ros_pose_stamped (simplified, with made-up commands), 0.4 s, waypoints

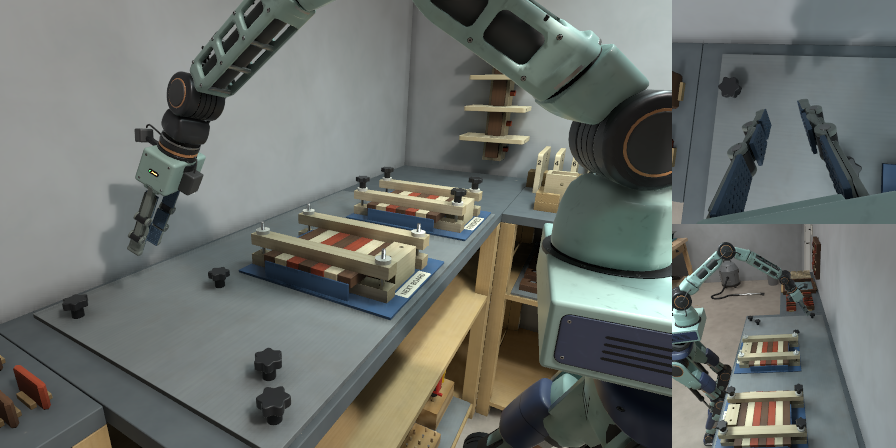R 751 73 131, 46 7 -88, 17 -99 1, 39. Base. Camera 147 590 401, 38 -87 -32, -92 -40 0
pose: {position: {x: 0.7513, y: 0.0732, z: 0.1305}, orientation: {x: -0.967, y: -0.082, z: -0.241, w: 0.017}}
gripper: {position: 0.0387}
base: {forward: 0.0000, left: 0.0000, turn_left: 0.000}

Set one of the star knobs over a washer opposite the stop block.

pose: {position: {x: 0.8079, y: 0.1737, z: 0.0922}, orientation: {x: -0.953, y: -0.159, z: -0.255, w: 0.039}}
base: {forward: 0.0000, left: -0.0001, turn_left: 0.000}
